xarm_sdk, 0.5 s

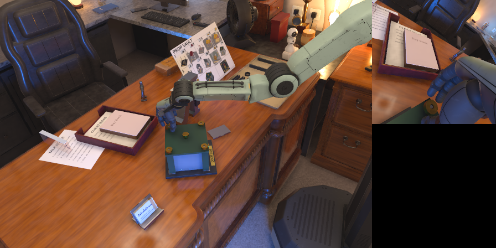R 772 245 152, 0 0 -100, 86 -52 0, 37, tips 18 27 148, 31 84 150, 7 83 150, -13 49 75. Base. Camera 243 1076 983, 36 -67 -65, -91 -41 -8
arm.set_servo_cartesian([772.3, 245.3, 151.6, 179.8, 0.0, 58.9])
arm.set_gripper_position(273)
arm.move_thumb(18.2, 27.4, 148.4)
arm.move_index(30.7, 83.9, 150.0)
arm.move_middle(7.2, 83.1, 149.6)
arm.move_ring(-13.3, 48.9, 75.3)
base.move(0.0, 0.0, 0.0)

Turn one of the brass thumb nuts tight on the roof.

arm.set_servo_cartesian([771.7, 244.7, 166.5, 179.9, 0.0, 58.9])
arm.set_gripper_position(267)
arm.move_thumb(19.2, 28.4, 148.4)
arm.move_index(31.3, 83.9, 149.4)
arm.move_middle(8.4, 83.5, 149.7)
arm.move_ring(-13.3, 48.9, 78.5)
